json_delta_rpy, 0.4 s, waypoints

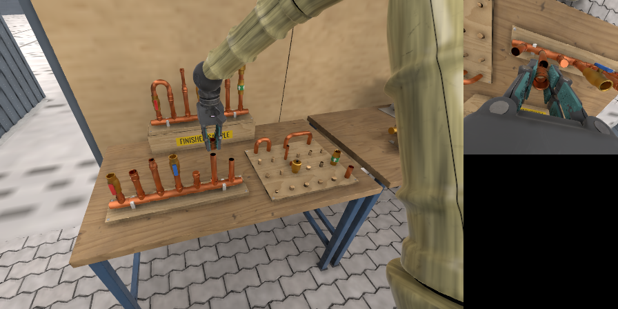R 764 -107 229, 0 0 -100, -3 100 0, 23. Base. Head -14 37. Camera 135 -21 650, 78 -19 -60, -24 -97 0

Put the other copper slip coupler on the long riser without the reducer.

{"arm": {"position": {"x": -10.5, "y": 2.1, "z": -15.8}, "rotation": {"roll": -0.1, "pitch": 0.0, "yaw": 0.0}, "grip": 0.00}, "head": {"pan": 0.1, "tilt": 0.0}}
